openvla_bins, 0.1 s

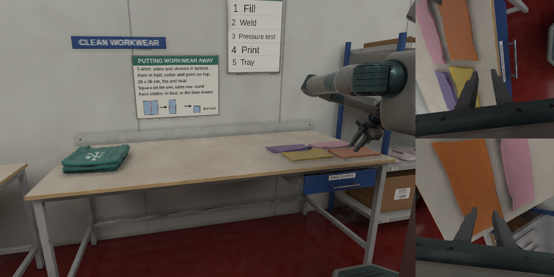R 943 2 1505, -7 76 65, 23 -62 75, 36. L 779 45 1347, -10 68 73, 18 73 -66, 29. Base. Camera 1285, -2 -97 -24

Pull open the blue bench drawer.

125 127 130 123 136 134 79 128 133 123 128 128 128 58 128 128 128
